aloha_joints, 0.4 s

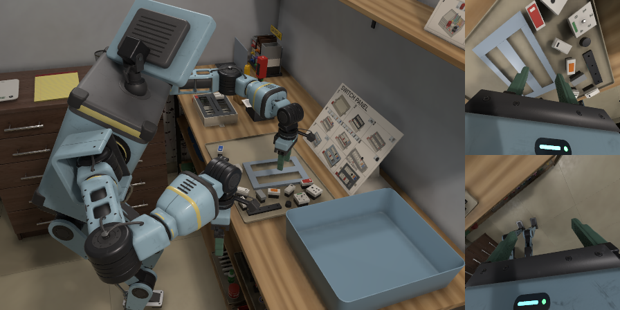R joints 131 72 -92 124 -80 96 -127, 401 -335 194, 0 0 -100, 0 -100 0, 110. L joints 117 20 -93 69 91 -87 24, 609 120 111, 0 0 -100, -44 -90 0, 54. Torso joints 402. Base. Camera 435 -1109 1027, -1 81 -59, 100 4 4
[2.050, 0.343, -1.627, 1.212, 1.595, -1.521, 0.413, 0.49, 2.278, 1.256, -1.608, 2.166, -1.403, 1.683, -2.222, 1.00, 0.402, 0.000, 0.000, 0.000]

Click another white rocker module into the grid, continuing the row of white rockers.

[1.974, 0.107, -1.621, 0.887, 1.550, -1.479, 0.146, 0.49, 2.278, 1.254, -1.608, 2.167, -1.402, 1.683, -2.220, 1.00, 0.401, 0.000, 0.000, 0.000]
